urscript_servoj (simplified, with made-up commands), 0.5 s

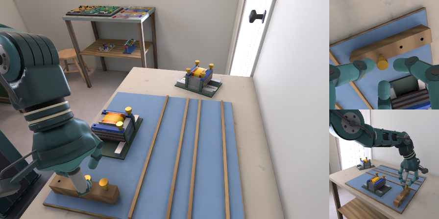R joints 10 43 39 -22 -57 -135, 610 -119 106, -9 10 -99, -68 72 13, 31, tips 0 -24 152, 20 12 152, -20 12 152. Torso joints 808. Base. Camera 839 -286 455, -21 74 -64, 97 25 -3
servoj([0.1793, 0.7450, 0.6863, -0.3860, -0.9960, -2.3641])
rq_move(202)
set_thumb([0.000, -0.024, 0.152])
set_index([0.020, 0.012, 0.152])
set_middle([-0.020, 0.012, 0.152])
set_torso([0.808])
set_base([0.000, 0.000, 0.0000])

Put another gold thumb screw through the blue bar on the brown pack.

servoj([0.1818, 0.7716, 0.5760, -0.4078, -0.9179, -2.3273])
set_thumb([0.000, -0.023, 0.152])
set_index([0.019, 0.011, 0.152])
set_middle([-0.019, 0.011, 0.152])
set_base([0.000, 0.000, -0.0001])
